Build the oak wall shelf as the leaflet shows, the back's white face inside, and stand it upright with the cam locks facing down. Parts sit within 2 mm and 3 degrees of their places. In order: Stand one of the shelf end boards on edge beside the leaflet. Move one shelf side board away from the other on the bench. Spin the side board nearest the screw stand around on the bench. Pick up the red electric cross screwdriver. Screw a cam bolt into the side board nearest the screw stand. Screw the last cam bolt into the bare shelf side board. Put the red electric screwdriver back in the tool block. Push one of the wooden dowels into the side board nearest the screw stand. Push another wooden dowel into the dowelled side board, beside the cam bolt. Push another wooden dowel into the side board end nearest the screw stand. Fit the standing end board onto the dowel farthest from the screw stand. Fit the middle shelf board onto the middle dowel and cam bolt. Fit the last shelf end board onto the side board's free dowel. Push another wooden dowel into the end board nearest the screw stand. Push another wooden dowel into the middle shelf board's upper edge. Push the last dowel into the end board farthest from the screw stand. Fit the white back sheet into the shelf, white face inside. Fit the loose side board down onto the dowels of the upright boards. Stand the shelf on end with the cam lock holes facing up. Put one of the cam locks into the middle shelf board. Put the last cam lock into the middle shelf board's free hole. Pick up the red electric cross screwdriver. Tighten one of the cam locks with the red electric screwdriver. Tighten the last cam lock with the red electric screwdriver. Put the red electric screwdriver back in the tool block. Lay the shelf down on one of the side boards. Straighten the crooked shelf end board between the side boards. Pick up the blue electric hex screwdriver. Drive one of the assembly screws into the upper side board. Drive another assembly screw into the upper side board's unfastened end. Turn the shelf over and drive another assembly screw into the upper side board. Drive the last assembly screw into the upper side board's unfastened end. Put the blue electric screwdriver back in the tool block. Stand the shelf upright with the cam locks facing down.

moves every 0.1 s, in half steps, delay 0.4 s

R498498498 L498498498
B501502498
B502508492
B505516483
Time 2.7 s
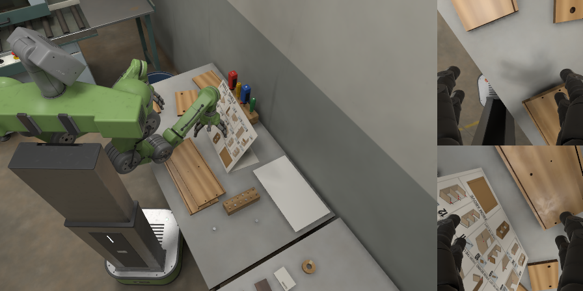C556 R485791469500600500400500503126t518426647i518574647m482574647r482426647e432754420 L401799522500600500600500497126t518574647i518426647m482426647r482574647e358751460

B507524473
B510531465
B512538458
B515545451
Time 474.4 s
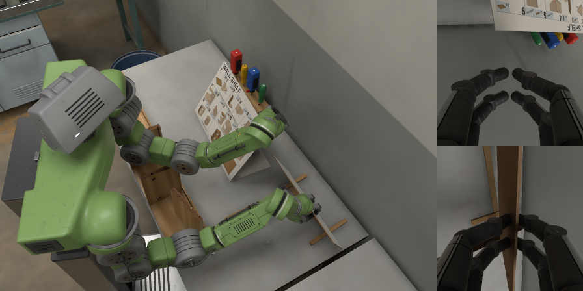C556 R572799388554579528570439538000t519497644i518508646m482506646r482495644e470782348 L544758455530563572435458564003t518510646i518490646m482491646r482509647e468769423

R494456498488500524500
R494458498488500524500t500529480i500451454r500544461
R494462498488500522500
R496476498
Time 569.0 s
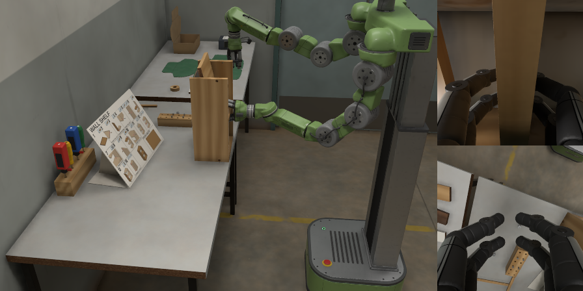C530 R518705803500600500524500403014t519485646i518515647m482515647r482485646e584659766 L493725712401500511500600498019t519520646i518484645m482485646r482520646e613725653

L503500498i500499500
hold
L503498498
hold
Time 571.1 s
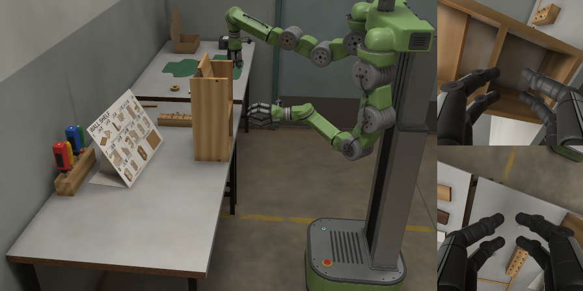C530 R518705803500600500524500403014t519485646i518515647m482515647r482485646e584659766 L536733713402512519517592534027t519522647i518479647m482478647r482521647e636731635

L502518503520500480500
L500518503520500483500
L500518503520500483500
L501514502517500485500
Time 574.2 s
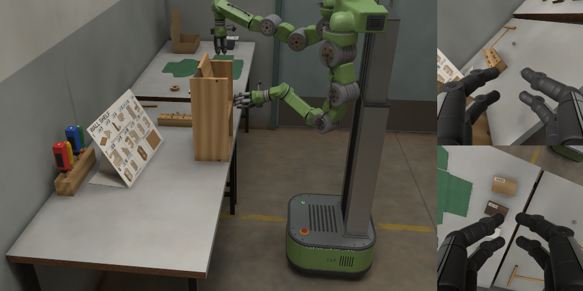C530 R500705864500600499523499403014t519485646i518515647m482515647r482485646e566659825 L521744777410533529544561566028t519522646i518478647m482478647r482521647e618731692

hold
hold
hold
hold
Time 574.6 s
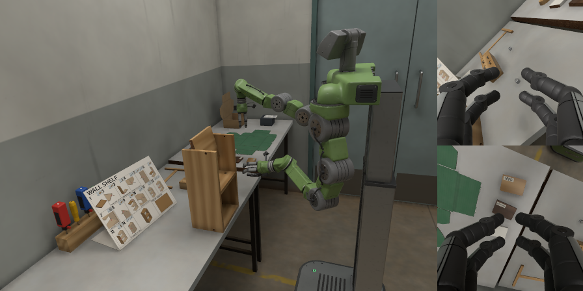C521 R528646717500600499496500400014t519485646i518515647m482515647r482485646e581601663 L525686628421533552560561552028t519522646i518478647m482478647r482521647e596673520

hold
hold
hold
L500508500506500489500
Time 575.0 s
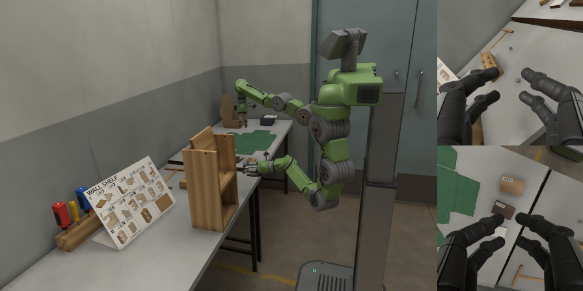C521 R528647717500600499496499400014t519485646i518515647m482515647r482485646e581601663 L525686628421533552560561552028t519522646i518478647m482478647r482521647e595673521

L498518506512498479500
L494524508517498472500
L488526506518498468500
L479526507518496468500
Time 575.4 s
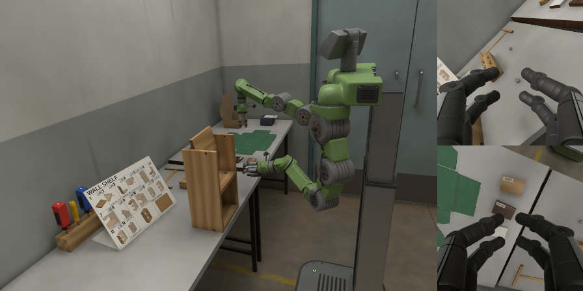C521 R528646717500600500496500400014t519485646i518515647m482515647r482485646e581601663 L525686628421533552560561552028t519522646i518478647m482478647r482521647e596673521

L473526509515494468500
L473522509510494475500
L472518506509494479500
L464520507509494479500
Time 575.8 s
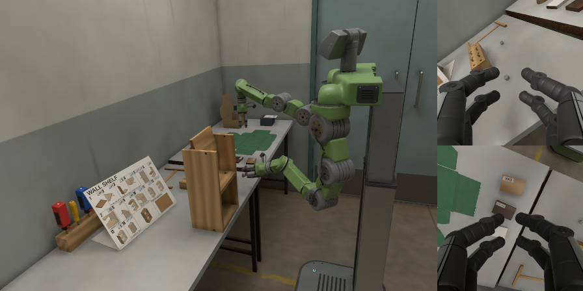C521 R528647717500600500496500400014t519485646i518515647m482515647r482485646e581601663 L523691629428541555569543558028t519522646i518478647m482478647r482521647e595672522

L454524510508492473500
L457520509506492477500
L462516506505492481500
L456518501506490482500
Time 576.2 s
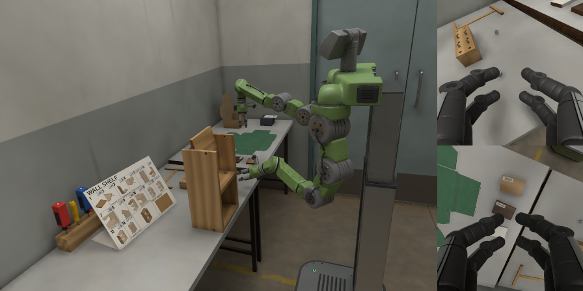C521 R528646717500600500496500400014t519485646i518515647m482515647r482485646e581601663 L517696632434550556573523565028t519522646i518478647m482478647r482521647e592672527

L450516499506490482500
L467510497501494488500
L488504496
L500500497500500500500
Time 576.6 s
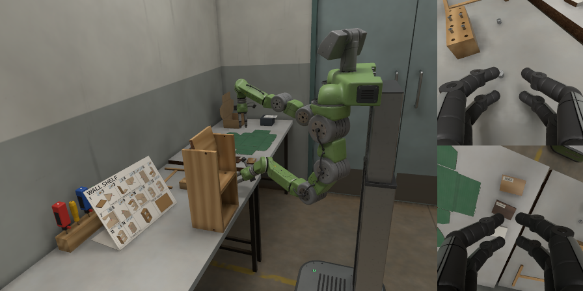C521 R528647717500600500496500400014t519485646i518515647m482515647r482485646e581601663 L508702634440558555571508570028t519522646i518478647m482478647r482521647e587670533

hold
L500498500t500497500i500503500m500503500r500498500
L492502507i500504499m500504499r500495499
L483504515t500494498i500509497m500509497r500490497
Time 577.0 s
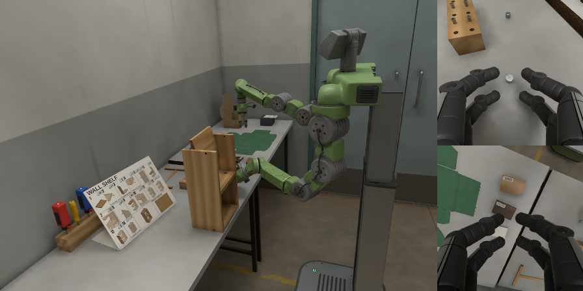C521 R528647717500600500496500400014t519485646i518515647m482515647r482485646e581601663 L501705634443562554568500573028t519522646i518478647m482478647r482521647e582669537

L478504518t500499500i500502500m500502500r500498500
L477506520i500499501m500498501r500502501
L479512517t500502501
L486516512i500498501
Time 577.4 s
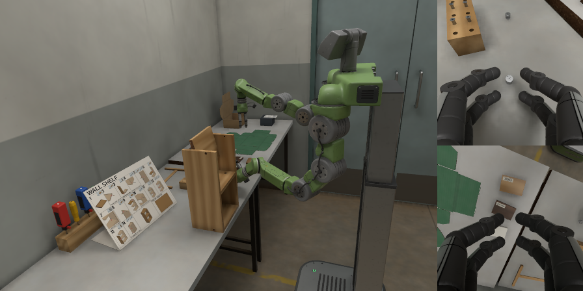C521 R528646717500600500496500400014t519485646i518515647m482515647r482485646e581601663 L500705635442561554568500573023t519520646i518480646m482480647r482520647e582669538

L492516507
L496512502r500501500
L500506500
L500500500
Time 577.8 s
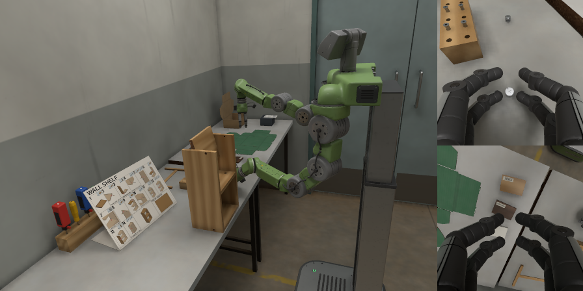C521 R528646717500600500496500400014t519485646i518515647m482515647r482485646e581601663 L495707639442562554568500573020t519518646i518482646m482482646r482518647e578667543

hold
Lt500498500i500503500m500503500r500497500
Lt500495500i500505500m500505500r500495500
Li500505500r500495500
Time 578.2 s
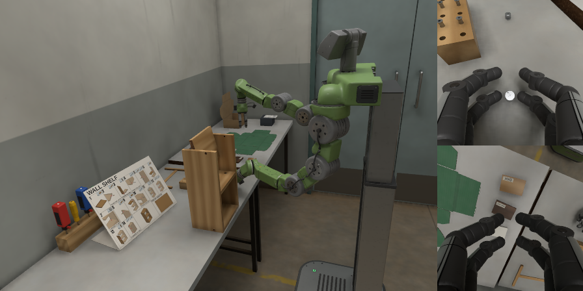C521 R528646717500600500496500400014t519485646i518515647m482515647r482485646e581601663 L494710641442561554568500573021t519519646i518481647m482481647r482519647e576666545

Lt500495500i500506500m500505500r500495500
Lt500495500i500506500m500505500r500495500
Lt500495500i500506500m500502500r500497500
Lt500495500i500506499m500500499r500499499
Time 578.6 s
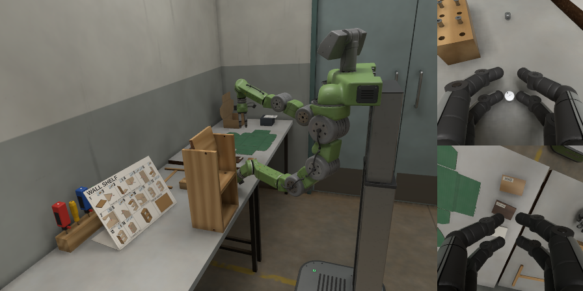C521 R528646717500600500496500400014t519485646i518515647m482515647r482485646e581601663 L494710641442561554568500573015t519515646i518484647m482484647r482516647e576666545

Lt500495500i500506499m500500499r500500499
Lt500495500i500504500
Lt500498499i500504498m500507498r500493498
Lr500492498
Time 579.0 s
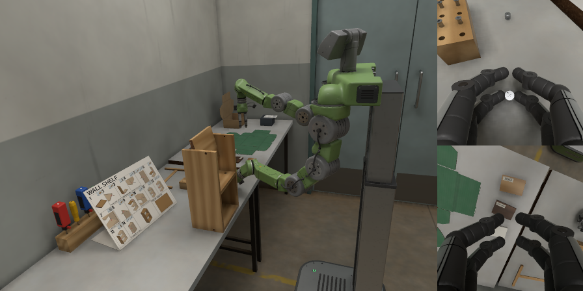C521 R528646717500600500496500400014t519485646i518515647m482515647r482485646e581601663 L494710641442561554568500573002t519509646i518491647m482486647r482513648e576666545

Lt500499498
hold
hold
hold
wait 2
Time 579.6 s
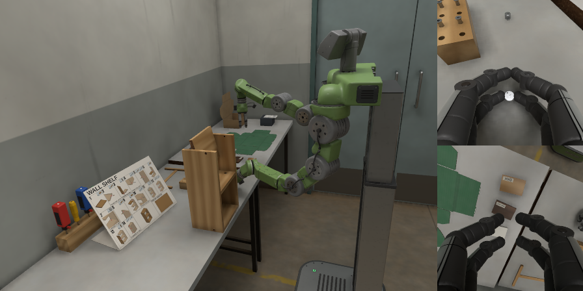C521 R528646717500600500496500400014t519485646i518515647m482515647r482485646e581601663 L494710641442561554568500573000t519507646i518494646m482486647r482512647e576666545

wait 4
L501498498
hold
hold
L502478497
L502460497
L508454496500502500500
L517458491500506500500
L530458485500510500500
L539460480500512500500
L542464479500512500500
